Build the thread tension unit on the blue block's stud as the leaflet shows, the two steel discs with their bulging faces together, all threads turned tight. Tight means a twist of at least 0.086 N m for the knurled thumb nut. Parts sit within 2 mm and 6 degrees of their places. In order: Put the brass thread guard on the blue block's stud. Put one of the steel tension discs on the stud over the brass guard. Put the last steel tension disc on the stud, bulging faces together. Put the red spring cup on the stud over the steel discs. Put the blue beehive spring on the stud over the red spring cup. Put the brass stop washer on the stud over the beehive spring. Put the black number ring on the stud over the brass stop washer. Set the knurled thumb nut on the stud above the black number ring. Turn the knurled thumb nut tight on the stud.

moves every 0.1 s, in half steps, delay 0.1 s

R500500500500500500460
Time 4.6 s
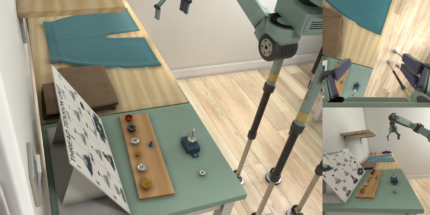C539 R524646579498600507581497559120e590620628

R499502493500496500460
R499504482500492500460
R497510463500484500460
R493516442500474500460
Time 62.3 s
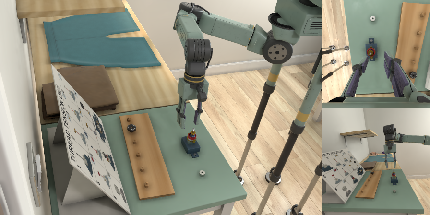C539 R537688475504598479404498473042e542648578

R410510526464512493500e516576566
R412510526466510493500
R412512525466510493500
R415510523465512495500
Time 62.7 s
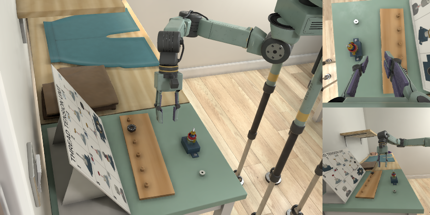C539 R519690480506589455402498481042e545662590

R412512525465512495500
R412512526463512494500
R422520522466510493500
R438536516469510495500
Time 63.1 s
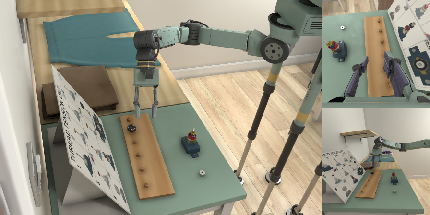C539 R501693485506575434401499490042e550676595

R458542510476508496500
R482534507486506498500
R495522502
R500512500497502501500
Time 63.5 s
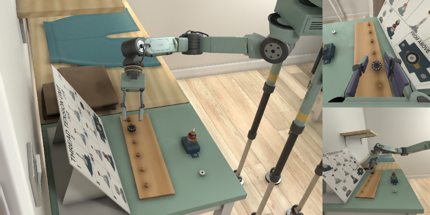C539 R494700487504564423400500495042e553686595

R501506498
hold
R500500500
hold
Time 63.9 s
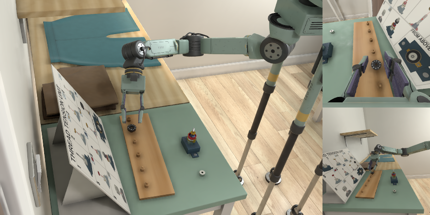C539 R494701487504563423400500495042e553686596

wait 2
R500508500
R500516500
R500526500
R500528500
R502524501
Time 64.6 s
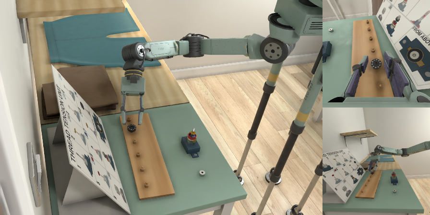C539 R494705487504563423400500495042e554689595

R500516500
R500510500
R500506500
hold
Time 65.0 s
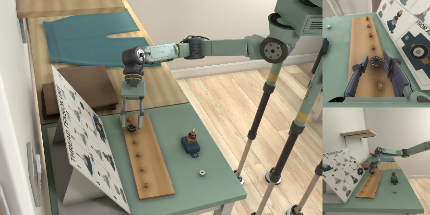C539 R494708487504563423400500495042e555690595

hold
R500500500500500500484
hold
hold
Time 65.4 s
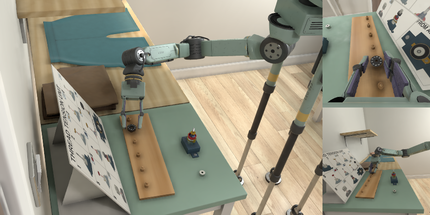C539 R494708487504563423400500495035e555690595

hold
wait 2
R500502500500500500493
hold
hold
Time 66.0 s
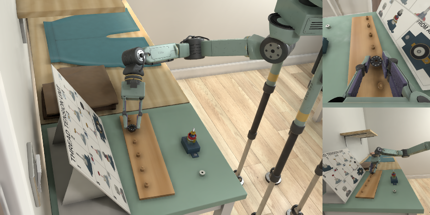C539 R494708487504563423400500495031e555690595

hold
hold
R500490500500500500504
R502474501
R505448498
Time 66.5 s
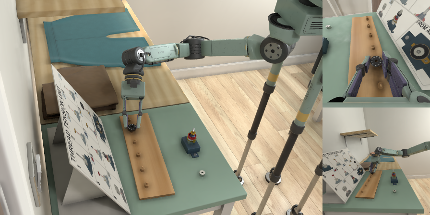C539 R494706487504563423400500495031e554689596

R514428493
R537422481
R561428470
R580448463
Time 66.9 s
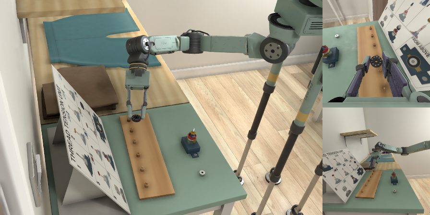C539 R501692484503563423400500495031e553682597

R591466457
R596480455
R599484454e501502498
R599484454
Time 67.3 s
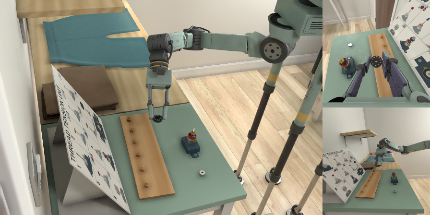C539 R520686475503563423400500496031e553681599

R596486457
R592492466
R576498481
R552506497
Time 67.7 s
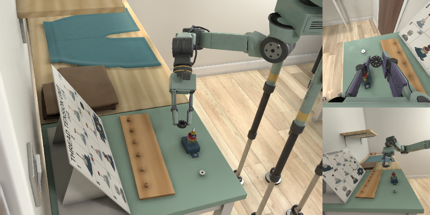C539 R539684468503563423400500496031e552679598

R525508507
R511508509
R504504506
R503502503
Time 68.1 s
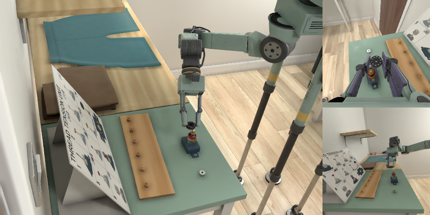C539 R542686470504563422400500495031e554681600

hold
hold
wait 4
R504504506
R509508510
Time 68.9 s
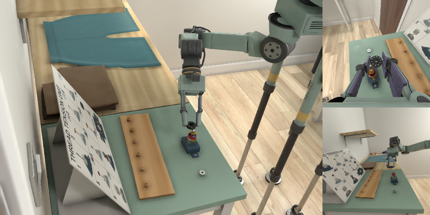C539 R543686470504563423400500495031e554681601

R514512517
R517516521
R514518517
R508518508
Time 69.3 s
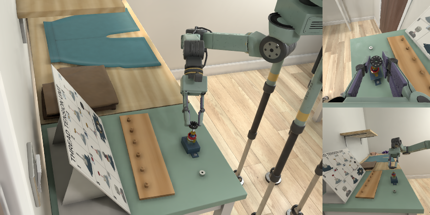C539 R545689474503563422400500495031e558684604

R504516502
R500516500
R500520500
R500522500
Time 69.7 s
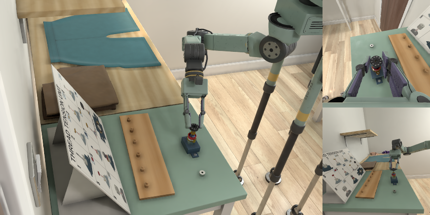C539 R546692474504563423400500495031e559686605

R500520500
R499514502
R499508502
R500506500
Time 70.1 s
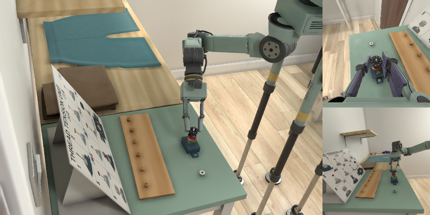C539 R546696474504563422400500495031e560687605

hold
hold
hold
R500500500500500500512
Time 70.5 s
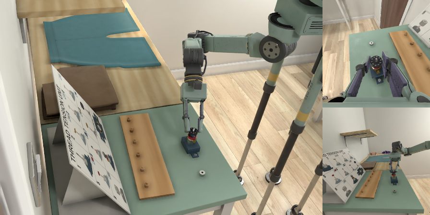C539 R546696474504563423400500495031e560688605

hold
hold
hold
hold
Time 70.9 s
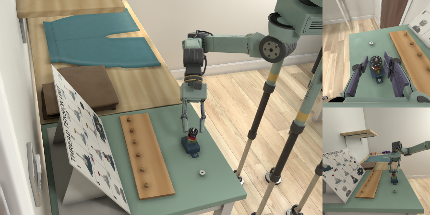C539 R546696474504563423400500495043e560688605

hold
R500494500502498501500
R498484499504496502500
R500478496511490505500
R502480486518484508500
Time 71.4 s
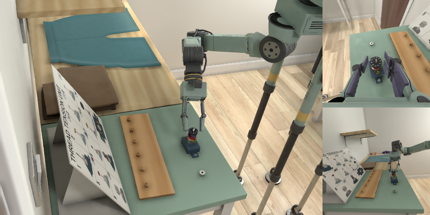C539 R546694474505566425400499492043e558684604

R506486472524480511500
R508500462527478512500
R511510457527478512500
R510514454527478512500
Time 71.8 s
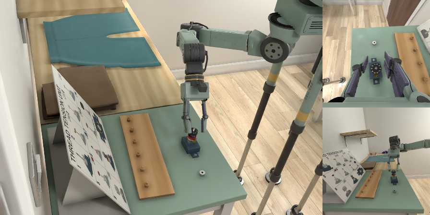C539 R547693467510579439403494476043e547670591

R510514454527478512500
R511514455527478512500
R511514457527478512485
R511514457527478512500
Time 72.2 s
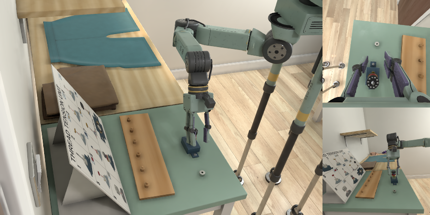C539 R549696458511590457409492460043e540659573

R512514453529476513500
R511514455527478512500
R511516455529478513500
R510520458527478512500
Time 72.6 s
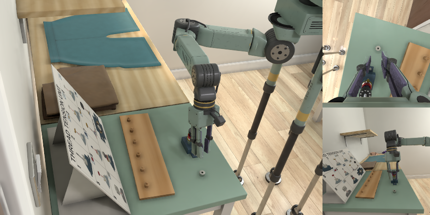C539 R552699448508597478417494444028e538650551

R510528463527478512500
R509536471525478513500
R507536479519482511500
R504528491513488506500
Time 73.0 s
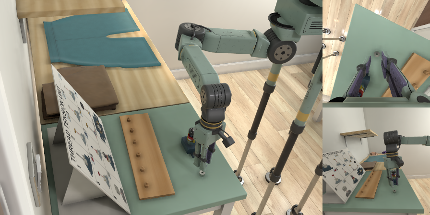C539 R554705442502600496427499432028e541647534

R501520498507494503500
R498512499
R500506500501498503500
R501502498
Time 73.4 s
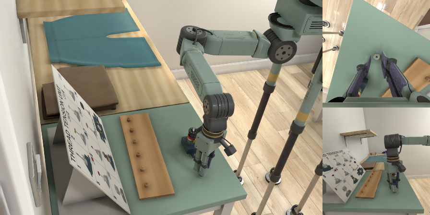C539 R554708442500600500429500430028e541648532

hold
R500500500
hold
hold
hold
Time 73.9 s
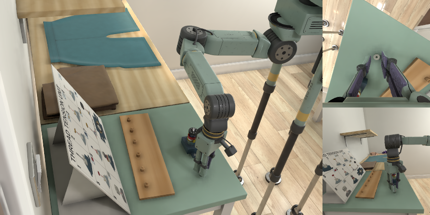C539 R554708442500600500429500429028e541648532

R500510500
R500520500
R499524502
R499520502
R497512501
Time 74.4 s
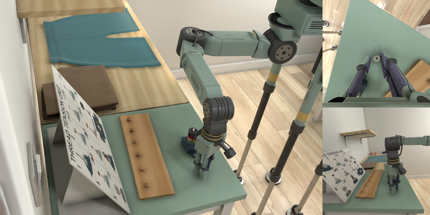C539 R554712442500600500429500429028e541650532

R498506499
hold
R500502500
R500500500500500500484
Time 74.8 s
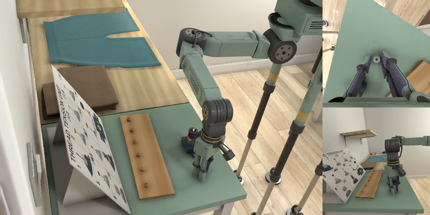C539 R553713442500600500429500429028e541650532

hold
R500500500
hold
hold
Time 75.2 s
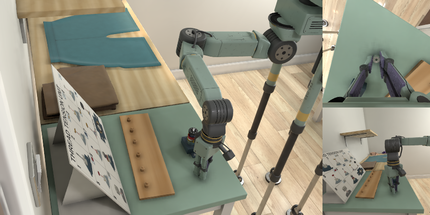C539 R553713442500600500429500429017e541650532

hold
hold
R500502500500500500492
hold
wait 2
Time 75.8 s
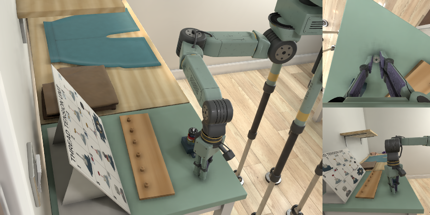C539 R553713442500600500429500429017e541650532

hold
R500490500500498500500
R500476500500492500500
R500448500500484500500
R499426502500478500500
R498416510503472499500e503468508
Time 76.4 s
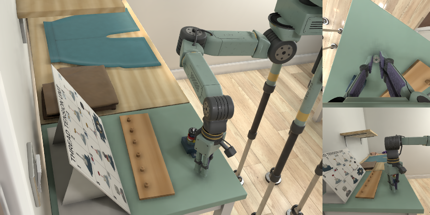C539 R553706442500600500435500424017e542646532

R492416518502466501500
R489430530500462500500
R485446539500462500500
R481460548501464498500
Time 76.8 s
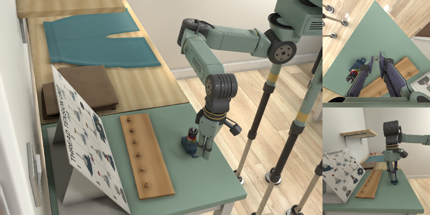C539 R552690446500600499455499411017e541640537

R478468554503464499500
R478476558502462501500
R478480558500462500500
R478484560500464500500e499486561
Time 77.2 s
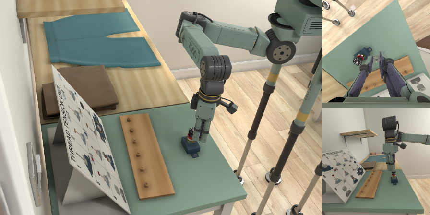C539 R547684457500600500480500402017e540639548

R482490555500470500500e503476556
R492498542502480501500e505480544
R500506524503490499500
R504508511501496498500
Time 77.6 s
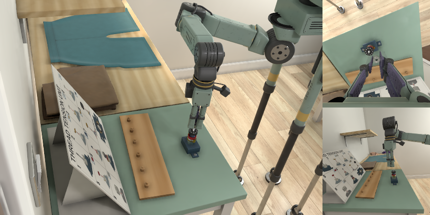C539 R545683468500600500498500400017e541636557

R502506505
R500502504
hold
hold
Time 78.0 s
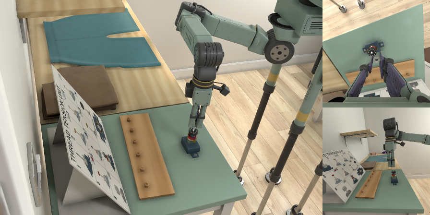C539 R545684469500600500500500400017e540637558

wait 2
R502506505
R504512511
R503520517
R505524518
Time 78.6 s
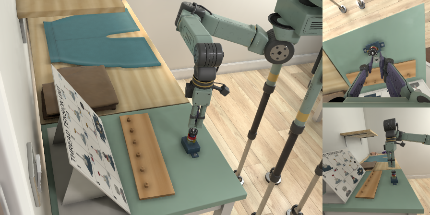C539 R545685470500600500499500400017e540638560

R504526515
R501522507
R500518500
R501514498
